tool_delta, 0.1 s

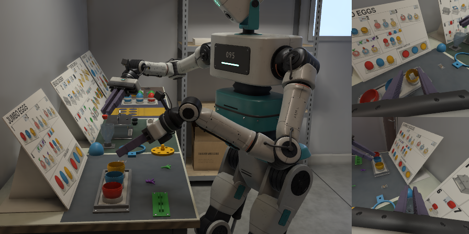R -265 371 1567, -40 57 -71, -87 0 49, 15. L -157 418 1239, -78 57 25, 31 0 95, 46. Base. Camera 1325, 0 24 97, 100 -1 0

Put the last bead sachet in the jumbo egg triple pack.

R500500500 L493551503497501502500 B500500500
